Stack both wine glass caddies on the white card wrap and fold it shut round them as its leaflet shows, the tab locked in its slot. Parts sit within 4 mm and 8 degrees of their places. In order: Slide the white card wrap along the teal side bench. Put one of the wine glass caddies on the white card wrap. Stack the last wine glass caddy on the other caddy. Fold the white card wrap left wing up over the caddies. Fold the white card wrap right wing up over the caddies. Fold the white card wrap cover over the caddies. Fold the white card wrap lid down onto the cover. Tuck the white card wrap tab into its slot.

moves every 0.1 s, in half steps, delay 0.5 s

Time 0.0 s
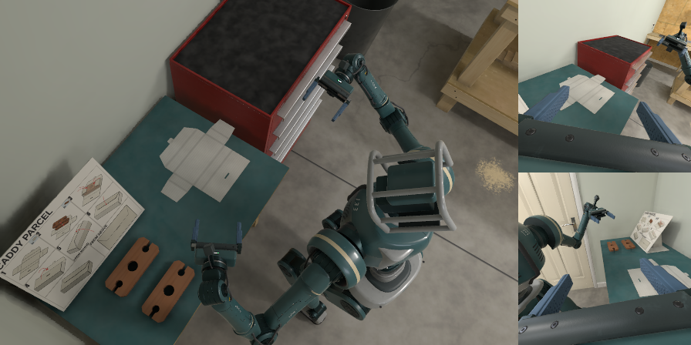C566 R575799439444518419417487555110e656839457 L497802337501531595600504498110e533847266

hold
R500496500 L500496500
R500484500e500484500 L500484500e500484500
R500468500e500466500 L500468500e500466500
R500454500e500456500 L500454500e498456499
R500450500e497454501 L500450500e496452499
R500452500e497456501 L500452500e498454499
R500456500e500458500 L500456500e500458500
R500460500e500458500 L500460500e500460500
R500460500e500460500 L500460500e500460500
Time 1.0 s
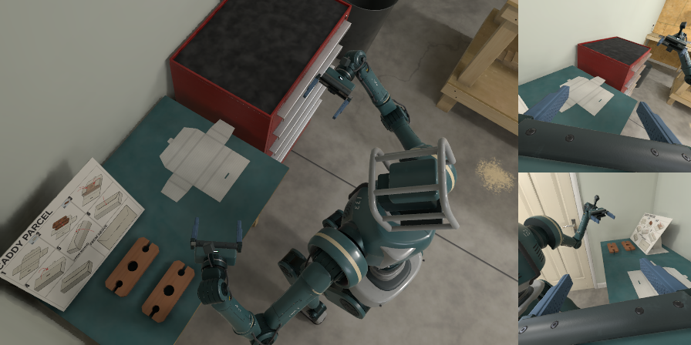C566 R575793439444518419417487555110e656833458 L497795337500531595600504498110e532840266

R500460500e500460500 L500460500e500460500
R500466500e503462499 L500466500e504464501
R500480500e505472498 L500480500e507476503
hold
L500500500
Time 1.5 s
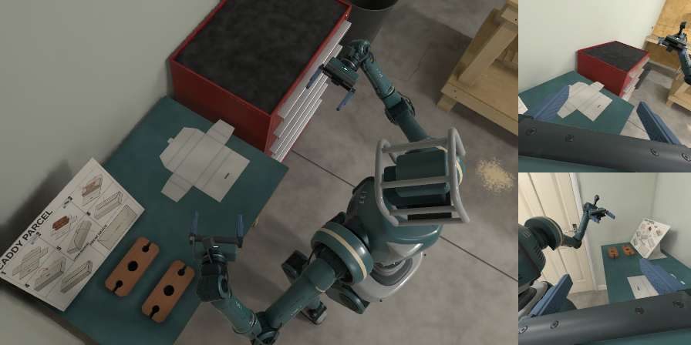C566 R575780439444518419417487555110e656821458 L497783337501531595600504498110e532828266

hold
hold
hold
B500501501
B502505502
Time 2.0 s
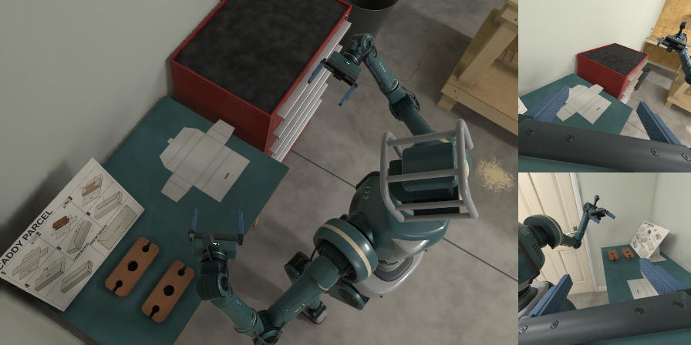C566 R575776439444518419417487555110e656815457 L497778337501531595600504498110e533823266

B504511505
B506517508
B507522510
B508526512
B510530514
B511533516
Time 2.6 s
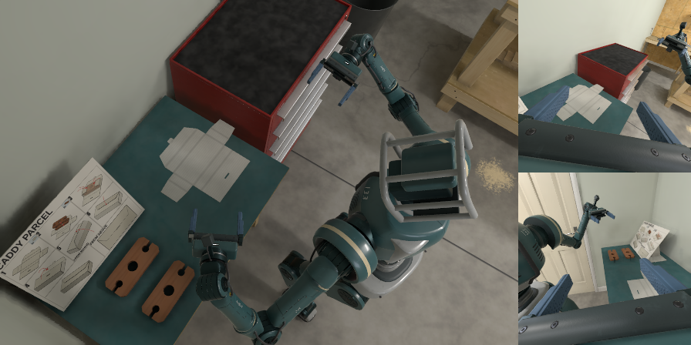C566 R574776438444518419417487554110e653815457 L496777336500531595600504499110e531823265

B511534516
B511535516
B512535516
B511533516
B510531515
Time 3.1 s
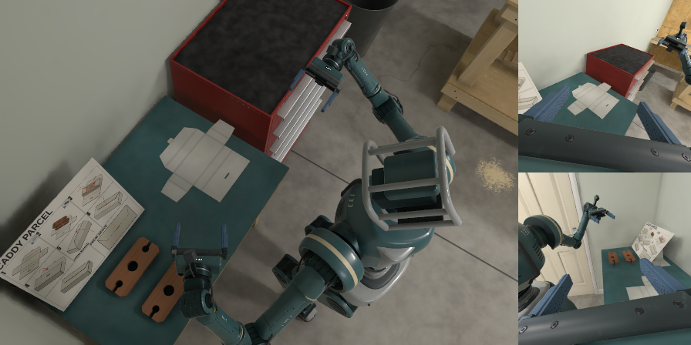C566 R556776429448518416415487550110e633815451 L482778324496531595600504503110e521823253

B509528513
B508524511
B507518509
B505513507
B502507504
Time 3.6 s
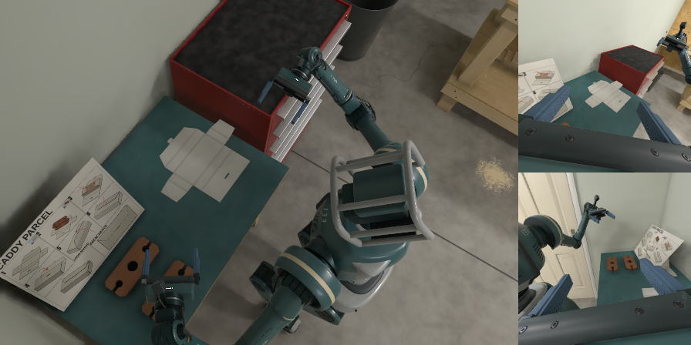C566 R532776416453518413412487545110e609815443 L465778306490531595599504509110e508823238

hold
hold
hold
hold
hold
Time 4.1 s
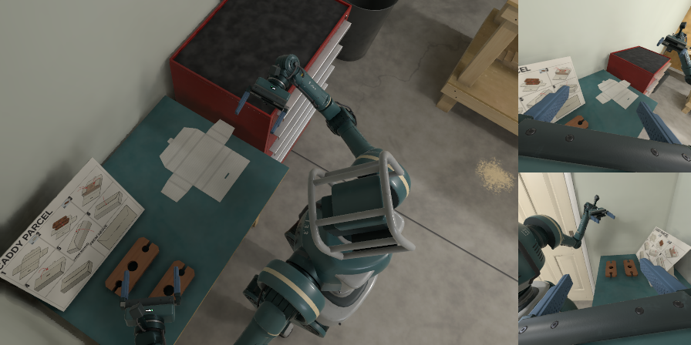C566 R519776407456518412410487542110e596815438 L456778295486531594599504513110e503823230

hold
hold
R473542509504514491496 L499542502490510503496
R447582516509528482500 L499584504480520503500
R437598518511534478500 L498600506476522501500
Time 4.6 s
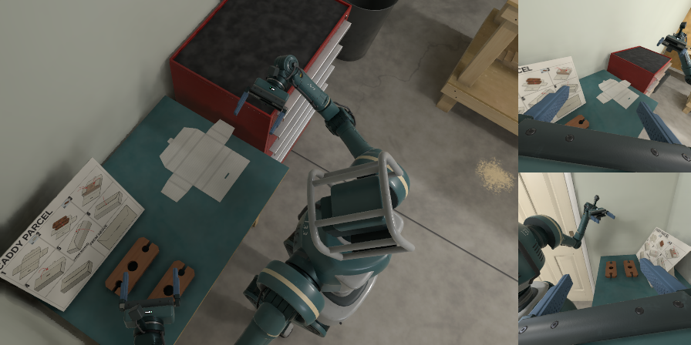C566 R519776407456518412410487542110e597815438 L457778295486531594599504513110e503823231

R439598519511534478500 L499600504475524503500
R441596520511534478500 L499598502477524504500
R440596521511534477500 L499598502475522503500
R441596520511534478500 L499598502475522503500
R443596520511534478500 L497596501474524505500
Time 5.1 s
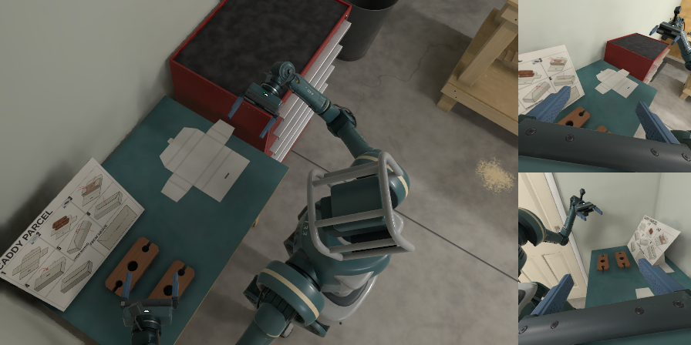C566 R510790410445528421417494556106e599818437 L456792296497542591600506501106e505825231

R443598520511534478500 L497598501474524505500
R442596522511534478500 L496598500475522503500
R443596520511534478500e464512482 L496596500477522504500
R444596521513534479500e458512477 L496594499477522504500
R444594521513534479500 L496594499475522503500
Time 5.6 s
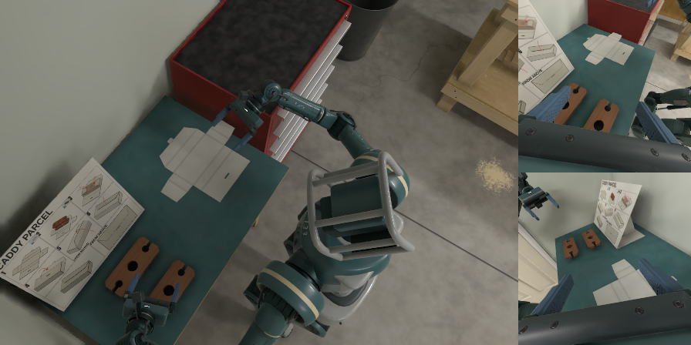C566 R494817415432548445438503579106e599821435 L456819297515562577597507476106e506825230

R444592521511534478500 L496588499477520504500
R444594521511534477500 L498556499486512503500
R451588520511532478500 L498518499495504502500
R470552512507520488500
R490516505503508497500
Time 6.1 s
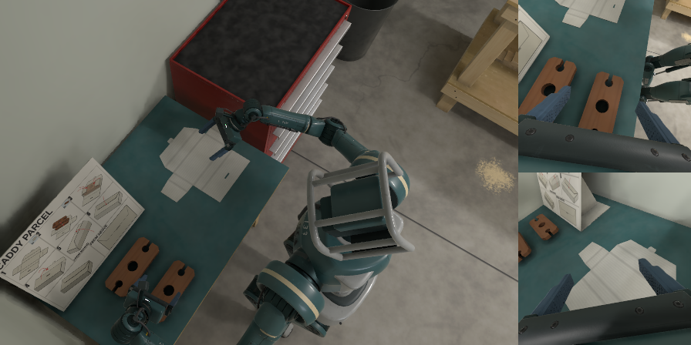C566 R478843421430566473467503594106e589824430 L456846297528578557589502454106e503822230

hold
hold
R496520509
R494542521
R494550526
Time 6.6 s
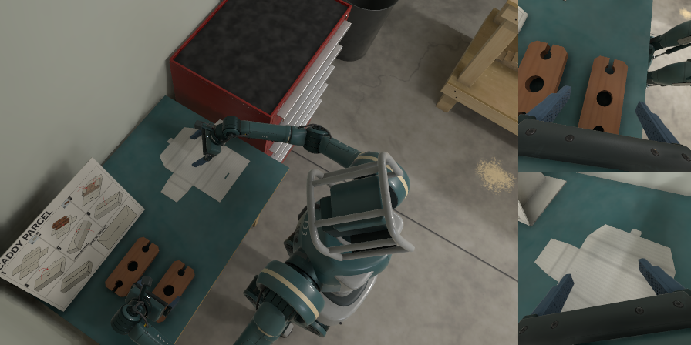C566 R468861425437577493489500599106e577824423 L455853297530581550586500448106e501821230

R495546524
R495538513
R504530501
R534518479
R569514456
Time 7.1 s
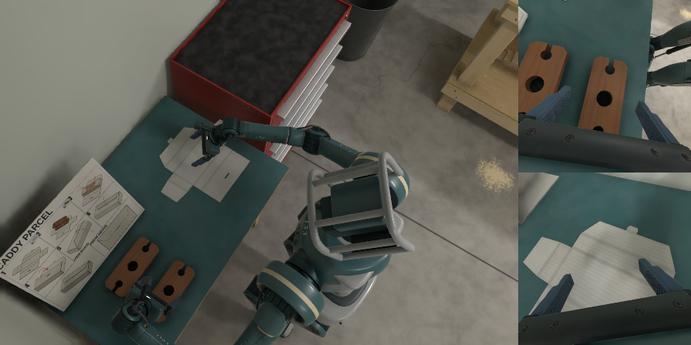C566 R467868429437577493489500599106e576824422 L455853297530581550586500449106e501821230

R586514446
R585514443
R577516436500498494500 L500500500
R571516429
R565516422501498492500
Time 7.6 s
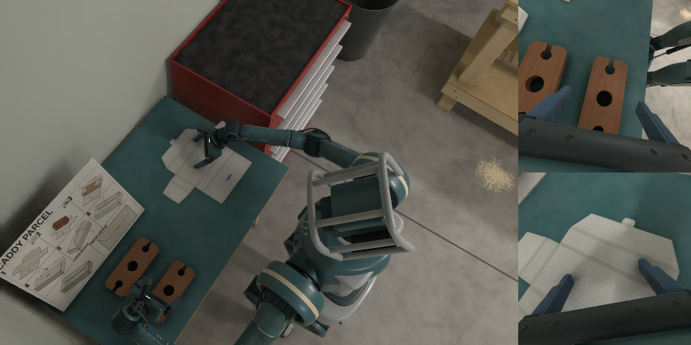C566 R473873426436576493489500599106e583829423 L455853297530581550586500449106e501821230

R559516416502496490500
R552516411502496490500
R551516408501498487500
R549516409501498487500
R549516409502496490500
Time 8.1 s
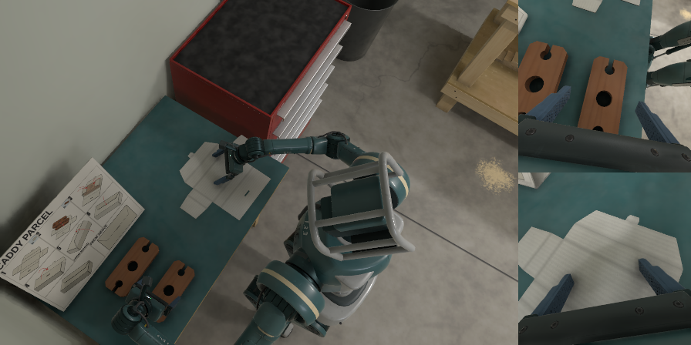C566 R492873409437577493490500599105e601835424 L456853297530581550586500449106e501821230

R549516408500496489500
R547516413500498489500
R531516443501498492500
R514516475
R507516494500498494500
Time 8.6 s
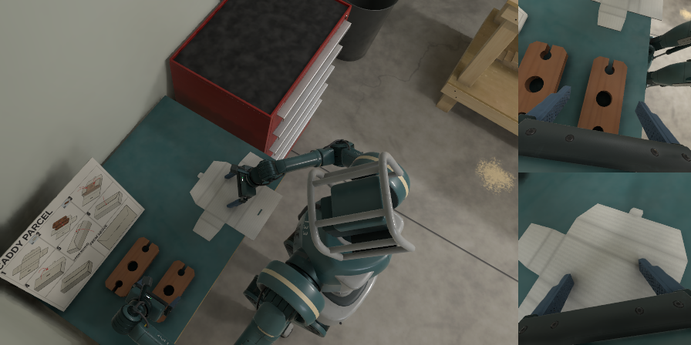C566 R504873386442581493488500599105e605841418 L456853297530581550586500449106e501821230

hold
L500504500
L505528504
L512554509
L512560509
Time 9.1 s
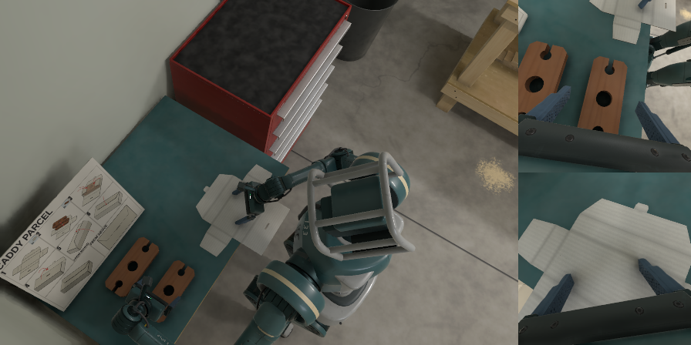C566 R510873375444582493488500599105e605844414 L456853297530581550586500449106e501821230

L510554506
L507544505497500501500
L502532505
L499518502
hold
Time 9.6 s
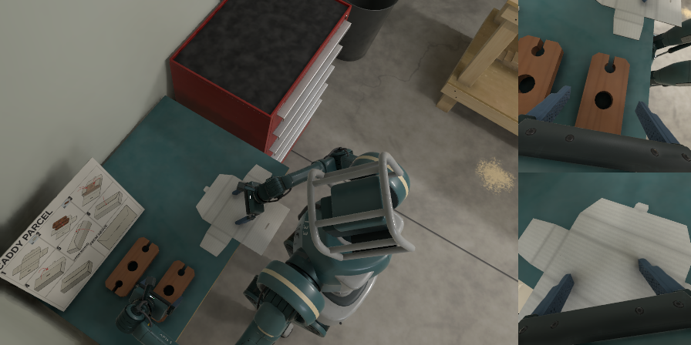C566 R510873375444583493488500599105e605844414 L458864298530581550586500449106e504824231

hold
L499500502500500500464
hold
L500500500
hold
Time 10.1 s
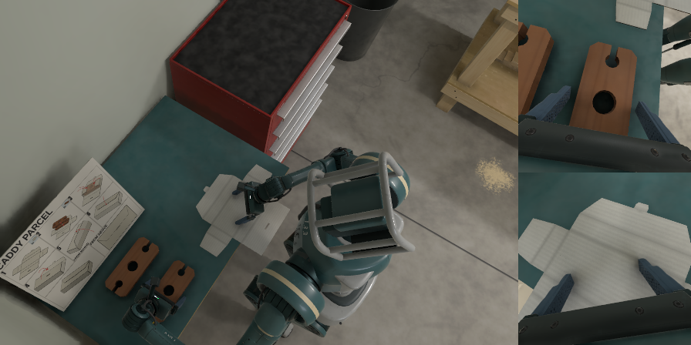C566 R510873375444583493488500599105e605844414 L458870299529582549586500449106e505826232

hold
R506514496
hold
hold
R510482502502494494500 L504476506e500502500
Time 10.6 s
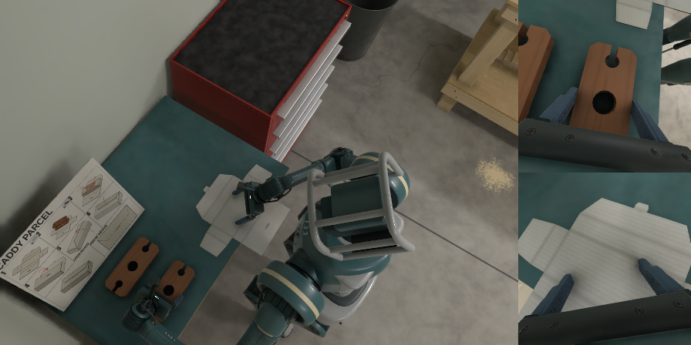C566 R510873375444583493488500599105e605844414 L458870299529582549586500449085e505826232

R516450513507488494500 L510454517
R528438543518474498500 L528462543
R546454568529460498500 L547484566
R555462580533452498500 L557496578
R556464582535450499500 L558498583
R556464582535450499500 L558500583e499532534
R556464582535448499500 L556500582e499534540
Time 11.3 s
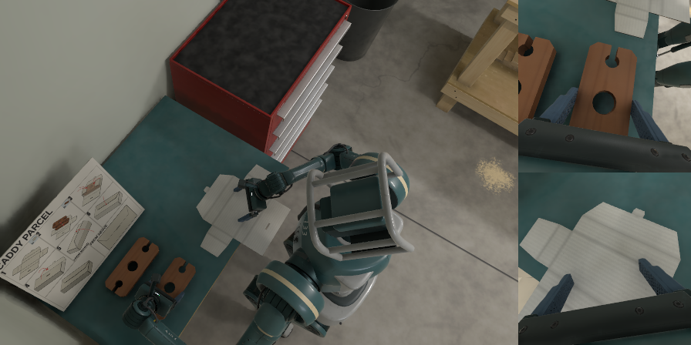C566 R514865379447584493477493597106e605840420 L461863303529582549586500449084e505826232

R555464584535448499500 L557500580e498532544
R551468578532454500500 L558500581
R533480547520472499500 L558500581
L556500582
L554500581e501534567
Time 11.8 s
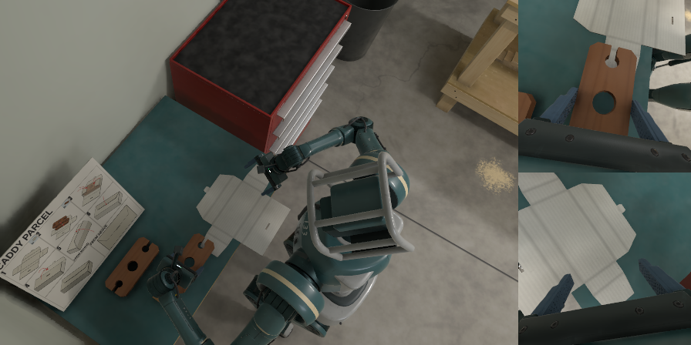C566 R529855401451587497436466569106e622819438 L477863326529582549586500449084e504833240

R498502499500500500500 L558500581e506534571
L558500581e506530573
L557500580e507524574
L552506574e512520569
L548514568e515518560
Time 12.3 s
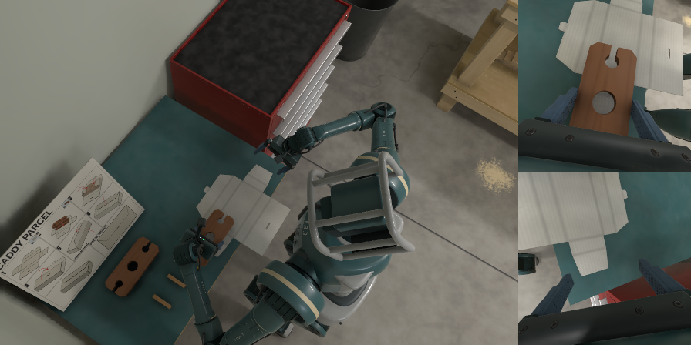C566 R537850412452587499422458547106e632809441 L493863349529582549586500449084e503842256

L541526559e520516549
L534530550
L519520527
L505506509
hold
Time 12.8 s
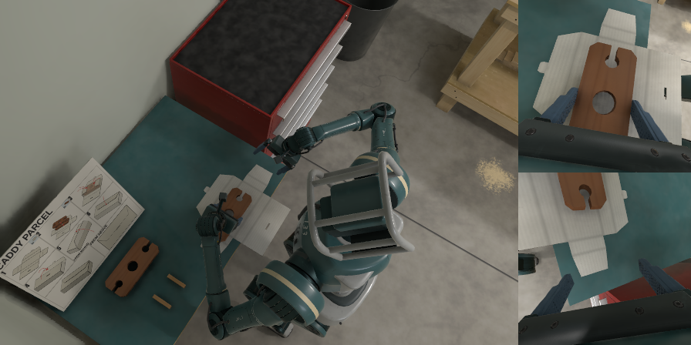C566 R537850412452587499422457547106e632809441 L508864370529582549586500449084e505848275

hold
L502506494
L506514491
L505518493
L503516499500500500516
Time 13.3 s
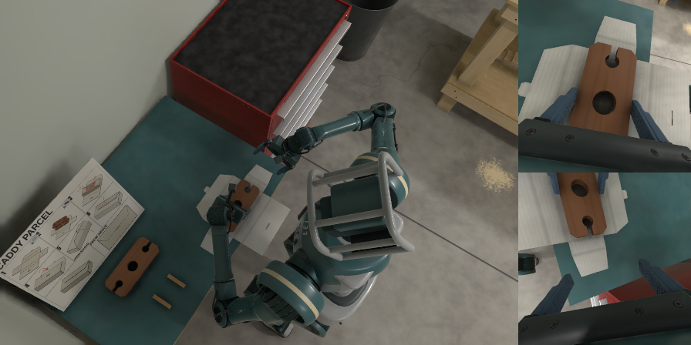C566 R536850412451587499422457547106e632809441 L512869377529582549586500449084e508850281

L500508500
hold
hold
hold
hold
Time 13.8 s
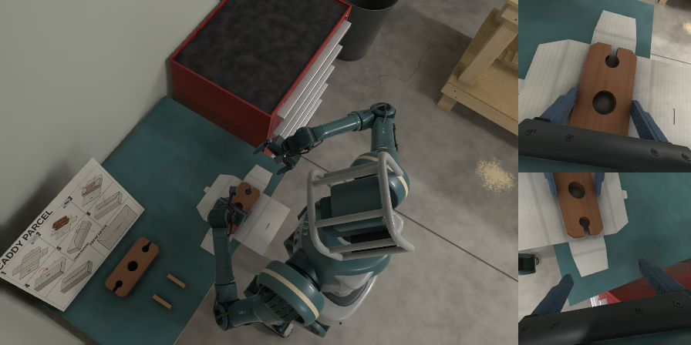C566 R536850412451587499422457547106e632809441 L513872376529582549586500449090e509851279

L493470495500500500506
L481442488
L455450472e472484489
L430476453497500501500e474482468
L417488444e470478456
L413492442e470476456
L413492442497500501500e471474459
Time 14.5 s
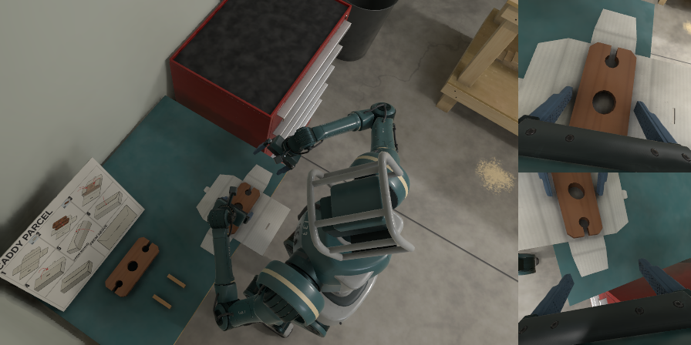C566 R537850412451587499422457547106e632809441 L512868375529582550586500449106e506849279

L413492442e473472464
L411490441497500501500e475472466
L411490441497500501500
L413492442
L413492442497498501500
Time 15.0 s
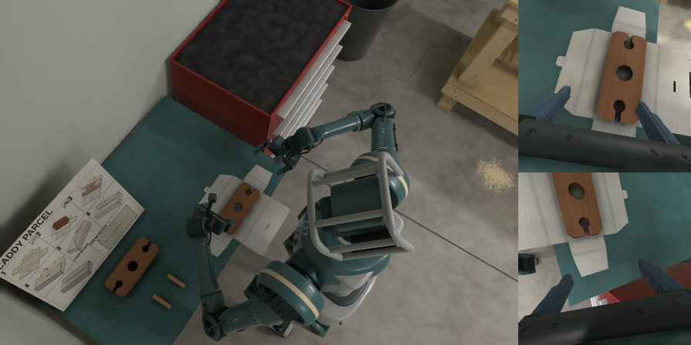C566 R536850412451587499422457547106e632809441 L492862362529583549586500449106e499843268

L413492442
L412490440497500503500e477472489
L412490440e476472495
L413492442497500501500e475470499
L413492442497500501500e471466502
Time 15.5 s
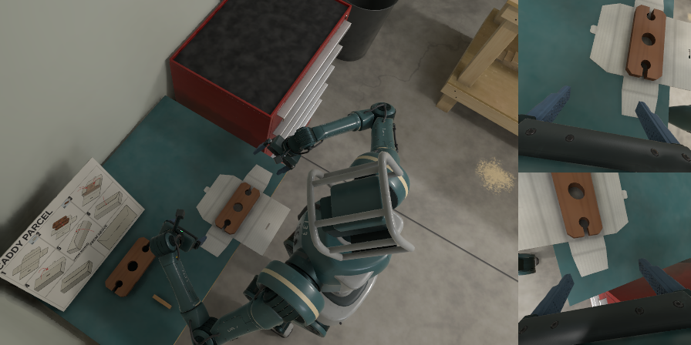C566 R537850412451587499422457547106e632809441 L468859345528584547586500449106e492835260

L414490440497500503500e469464507
L414490440
L419492444497498503500
R500500500 L450496468
L485500490
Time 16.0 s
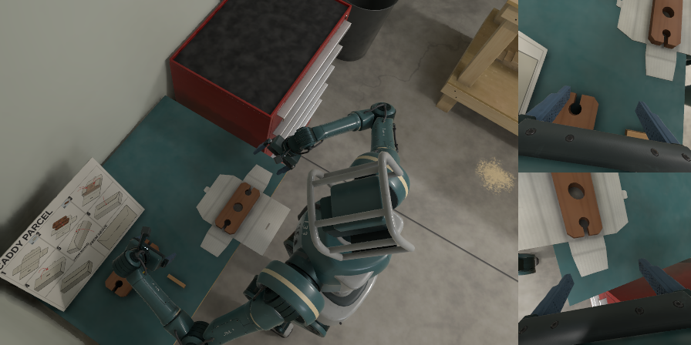C566 R537850412451587499423457547106e632809441 L444857329527585545586500449106e484826258

hold
L500500500
L499504502500500500500
L502526505
L503550508
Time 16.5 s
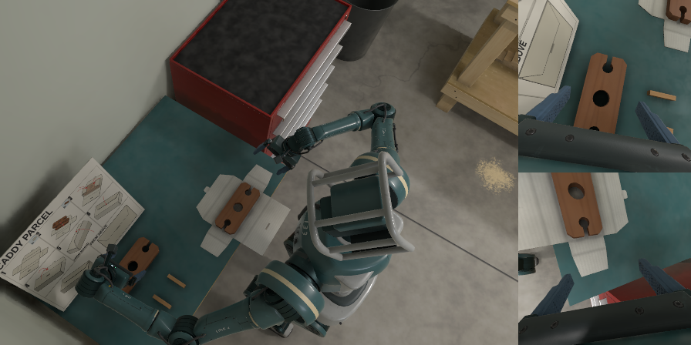C566 R536850412452587499422457547106e632809441 L425855317526586544586500449106e478818261

L503554508500502500500
L504546506
L504538506
L503530503
L501516503
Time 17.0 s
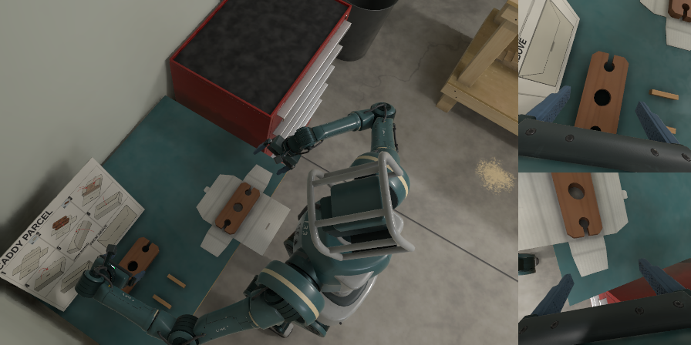C566 R537850412451587499422457547106e632809441 L426859317526586544586500449106e479820262

hold
hold
L500500500500500500464
hold
hold
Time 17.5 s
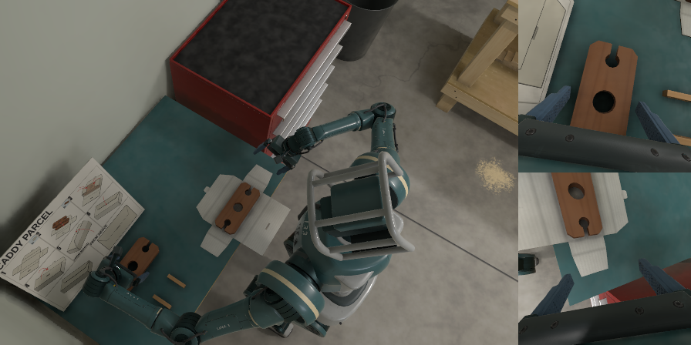C566 R536850412451587499422457547106e632809441 L426870319527586543585500448106e480823263

hold
hold
hold
hold
hold
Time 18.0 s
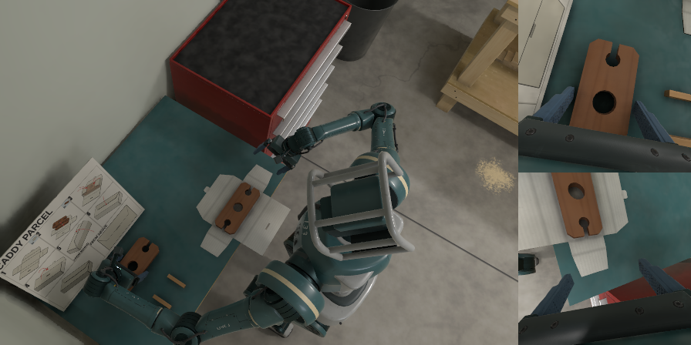C566 R537850412451587499422457547106e632809441 L426870319527586543585500448087e480823264

L505470504
L515446510e503500488
L543456528e515514484
L570482545e526528482
L585494557
L590498561
L592500560
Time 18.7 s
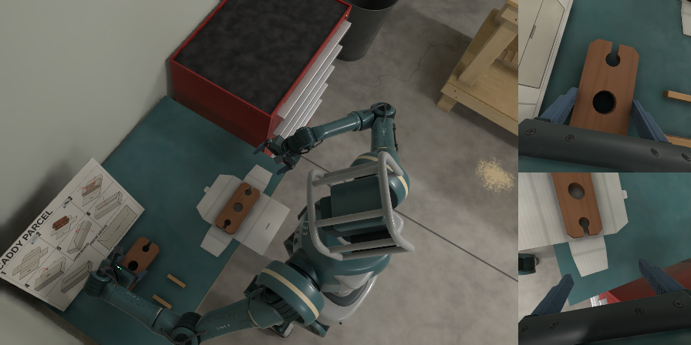C566 R536850412452587499422457547106e632809441 L427866319526586543586500448084e480822262

L592502560e526532504
L592502562e526532515
L590500561e523530518
L591500559e522528521
L591500559e521528528
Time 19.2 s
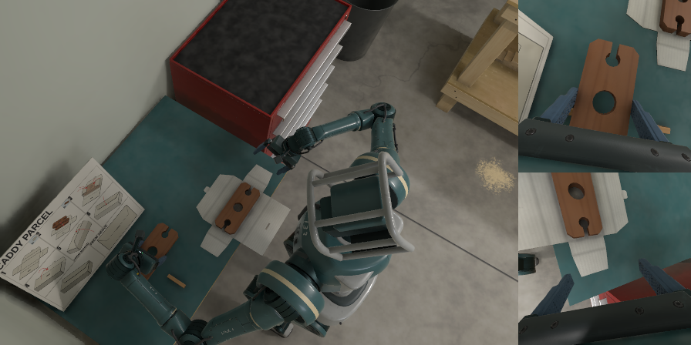C566 R536850412451587499422457547106e632809441 L448862333526586543586500448084e488830259

L591500559500498500500
L591500559
L591500559
L591500559e524526548
L587502558e529526552
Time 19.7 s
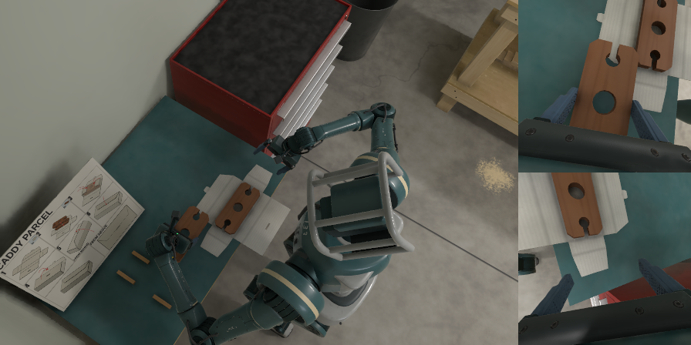C566 R537850412452587499422458547106e632809441 L473862349526586543586500449084e494838264

L584504555e528524550
L573510548e528520543
L562514539
L536512523
L512504507
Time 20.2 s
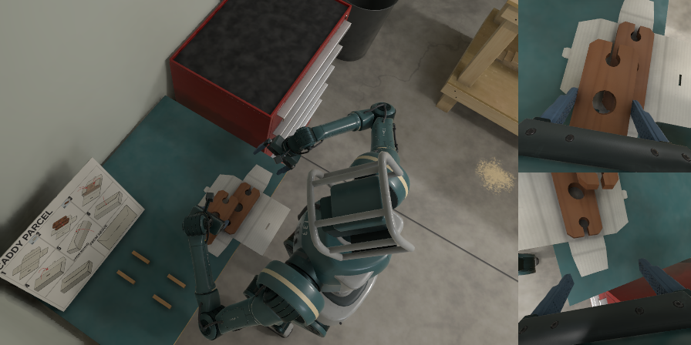C566 R536850412452587499422457547106e632809441 L498862366525586544586500450084e500845276

hold
hold
L498510499
L496518499
L499520497
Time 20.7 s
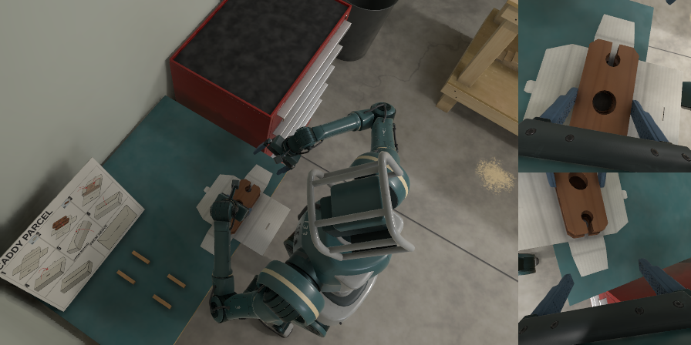C566 R537850412451587499422457547106e632809441 L513865376525586544586500450084e505849284

L500516500500500500516
L500510500
hold
hold
hold
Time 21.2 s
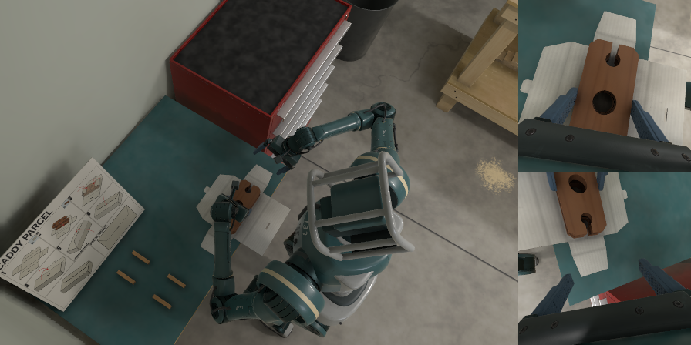C566 R536850412451587499422457547106e632809441 L513868376525586544586500450084e506849283

hold
R504522506499502480460 L492476482497500501510
R507544509500502461460 L481456460492500503500
R506550511500504457460 L472470435482500508500
R508548512500504457460 L465496415473500513500
R511548511500504455460 L464506406471502514500e443454443
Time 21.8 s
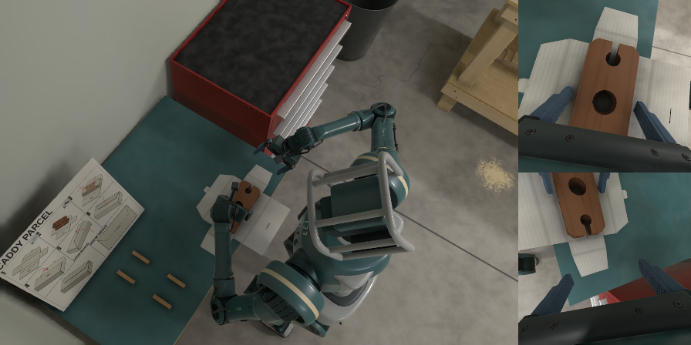C566 R537850412451587499422457547106e632809441 L513869376525586544586500450100e506849282

R509546510501504460460 L463508404471502514500e435440436
R504528506501502475460 L461508403471500514500e442438439
R502508501501500492460 L463508404471500514500e452436442
R500500500500500500460 L463508404471500514500e461436446
R500500500500500500460 L464506411471500512500e468438451
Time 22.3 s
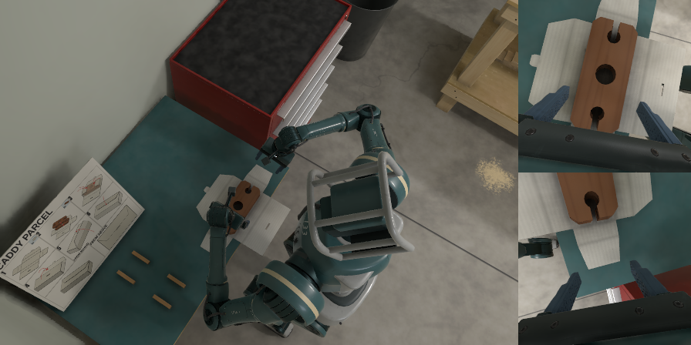C566 R539861415484599499414487549071e615814441 L507863360518593530586499449110e496842273

L479504444482500508500e479458470
L494502483
hold
hold
hold
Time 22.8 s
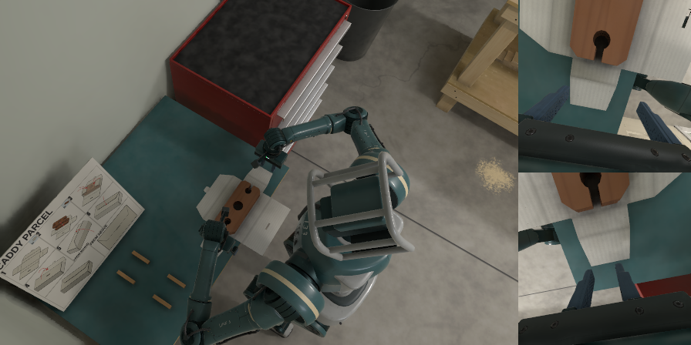C566 R540866416500600500414500550026e610815440 L496866334505600504586498449110e484824257

hold
R506524513 L493526491
R509546521 L490548483
R508546514500502500500 L492546486
R502530505 L497530497
